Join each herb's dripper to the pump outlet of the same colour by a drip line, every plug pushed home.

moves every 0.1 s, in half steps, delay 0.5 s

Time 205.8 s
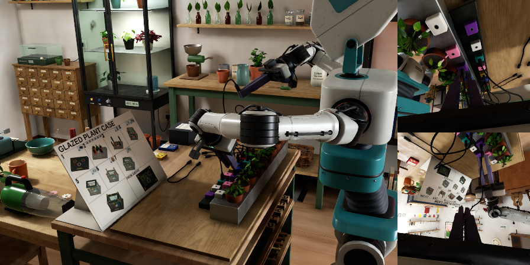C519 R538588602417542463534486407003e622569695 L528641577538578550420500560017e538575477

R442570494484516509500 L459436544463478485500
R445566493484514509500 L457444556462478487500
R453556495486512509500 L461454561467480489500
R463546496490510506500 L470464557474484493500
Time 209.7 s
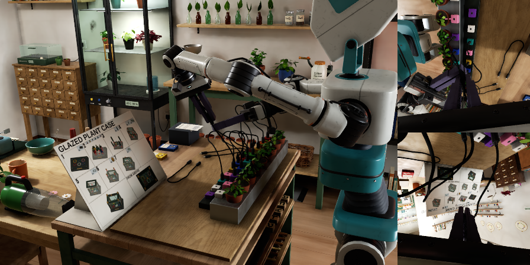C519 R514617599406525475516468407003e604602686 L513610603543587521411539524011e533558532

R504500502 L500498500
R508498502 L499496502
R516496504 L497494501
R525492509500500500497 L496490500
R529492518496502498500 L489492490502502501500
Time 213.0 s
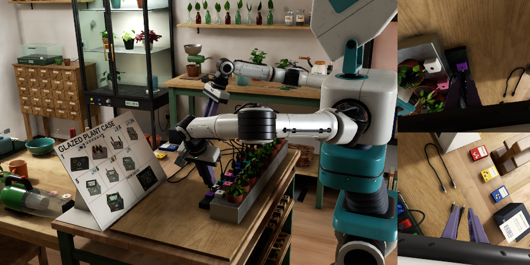C519 R506643673472596499461489592021e599592682 L510655569523588542412500548011e536575481

R495526502
R499514502
hold
hold
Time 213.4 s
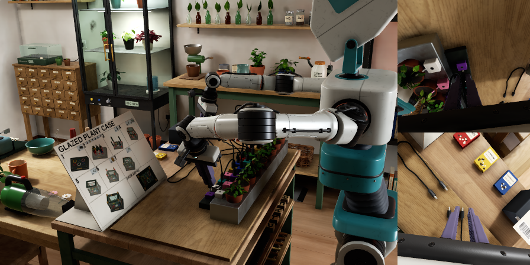C519 R501659675477597500474494596021e591597672 L510655569523588542412500548011e536575481

L501502498
L501508498
L500512496
L499514497
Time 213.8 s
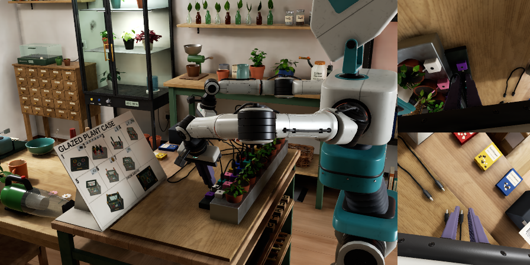C519 R500663676477597500474493596021e591599672 L510655569523588542412500548011e536575481

L498514499
L500512500
L500510500
L500510500
hold
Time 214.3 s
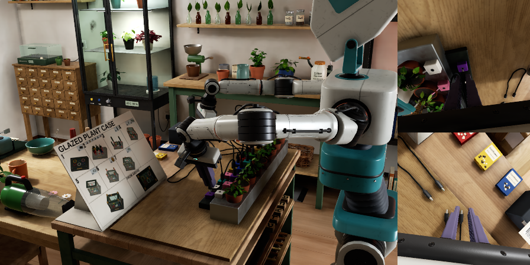C519 R500663676477597501474493596021e591599672 L511657568523588542412500548011e536576481

hold
R498508499500498500500 L502514501
R499516497500496500500 L502520501
R497526496500492500500 L502522501
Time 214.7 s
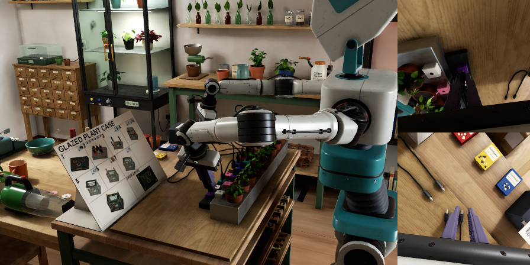C519 R500662676476597501474493596021e591599672 L510659568523588542412500548011e536577481

R495534497500490500500 L502522501e498514499
R496536498500492500500 L502522501e498514499
R498530499 L502524501e496512503
R497520501 L502526501
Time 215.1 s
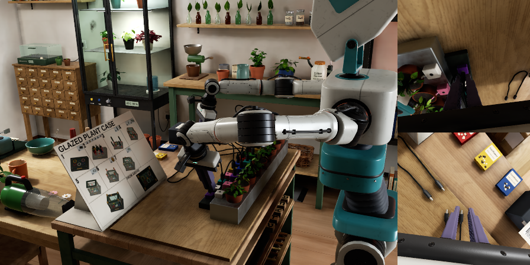C519 R500663675476597500473493596021e591600671 L510659568523588542412500548011e536577481

R497514501 L502524501
L502518501
R497504501 L502512501
L502510501
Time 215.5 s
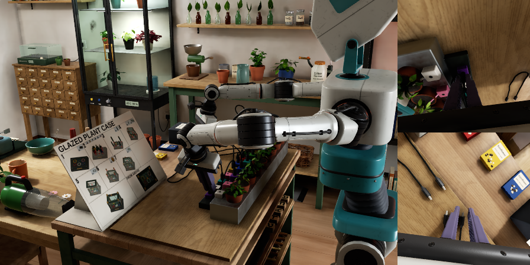C519 R500670675476597499467493594021e590603670 L510660568523588542412500548011e535579481

hold
hold
L502504501
R499502502500500500479 L502500501499502502510
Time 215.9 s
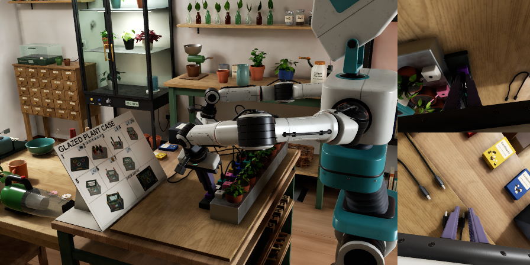C519 R500672675476597499467493594022e590603669 L510660568523588542412500548011e535579481

L502500501499502502509
hold
hold
hold
hold
